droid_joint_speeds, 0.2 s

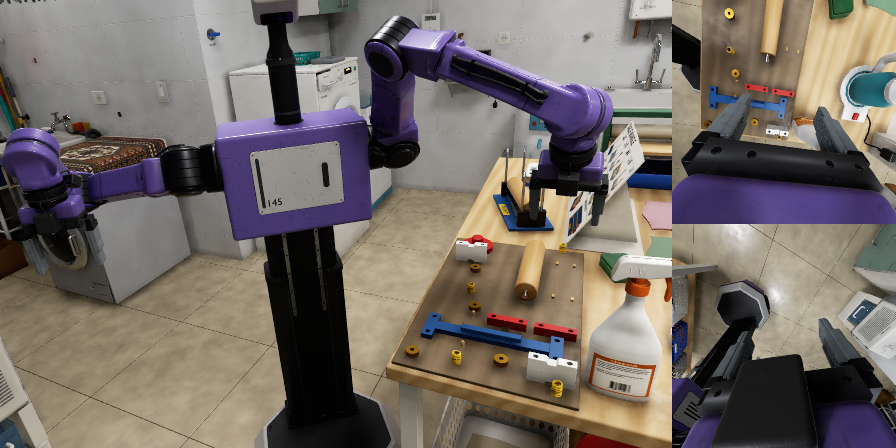R joints 115 118 96 132 -5 -164 91, 259 -460 270, 0 0 -100, 0 -100 0, 94. L joints 147 -14 -39 94 38 -87 -48, 439 444 292, -26 20 -94, 61 79 0, 89. Torso joints 803. Base. Camera 1128 -84 661, -90 14 -42, 19 98 -9

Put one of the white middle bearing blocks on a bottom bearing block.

[-0.02, 0.00, 0.02, 0.00, 0.01, 0.00, 0.00, 0.00, -0.28, 0.18, 0.37, -0.94, 0.05, -0.77, 0.91, 0.06, -0.003, 0.000, 0.000, 0.00]
